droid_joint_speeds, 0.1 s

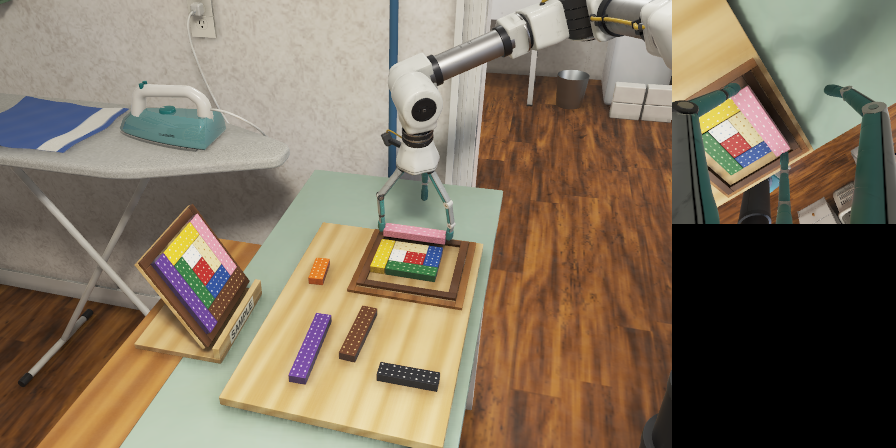R joints 58 79 -77 96 -108 77 0, 415 -497 73, -3 -18 -98, -94 -34 9, 143, tips 0 -79 199, 64 37 201, -69 41 200. Torso joints 414. Base. Camera 421 666 801, 12 -83 -54, -99 -12 -4

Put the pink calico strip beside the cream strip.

[-0.03, -0.05, -0.01, -0.04, -0.03, -0.03, 0.03, 0.27, 0.000, 0.000, 0.000, 0.000, 0.000, 0.000, 0.000, 0.000, 0.000, 0.000, 0.000, 0.000, 0.00]
